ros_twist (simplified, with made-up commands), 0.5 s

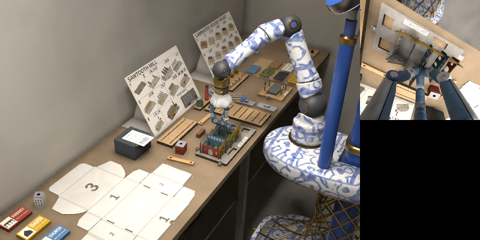R 386 182 111, 0 -6 -100, 4 100 -6, 0, tips 0 -10 146, 5 4 146, -6 4 146. Base. Camera -367 1712 1180, 45 -72 -53, -85 -53 -1

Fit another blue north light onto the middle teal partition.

twist: {linear: {x: -0.006, y: 0.011, z: -0.024}, angular: {x: 0.00, y: 0.02, z: 0.08}}
gripper: {position: 0.001}
thumb: {thumb_x: 0.000, thumb_y: 0.000, thumb_z: 0.000}
index: {index_x: 0.000, index_y: 0.000, index_z: 0.000}
middle: {middle_x: 0.000, middle_y: 0.000, middle_z: 0.000}
cmd_vel: {linear: {x: 0.000, y: 0.000}, angular: {z: 0.000}}
